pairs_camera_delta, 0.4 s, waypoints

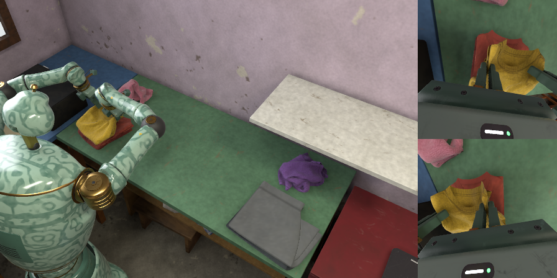R -426 -102 1746, -3 40 91, 77 59 -24, 7. L -528 -161 1797, 30 62 73, 71 37 -60, 7. Base. Camera 1296, 0 -69 -72

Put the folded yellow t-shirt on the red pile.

R: position x=+13 y=+9 z=+31 rotation rx=-3.0 ry=-1.7 rz=+2.0 grip=+1 | L: position x=+14 y=+9 z=+32 rotation rx=-2.8 ry=-1.9 rz=+1.9 grip=+1 | base forward=+0 left=+0 turn_left=+0.0
